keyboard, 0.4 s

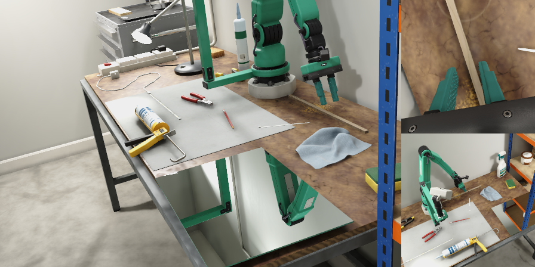R 322 524 1349, 14 94 -31, -96 5 -28, 30. Camera 579, -6 40 92, 99 14 0

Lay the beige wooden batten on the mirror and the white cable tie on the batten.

> a1 f27
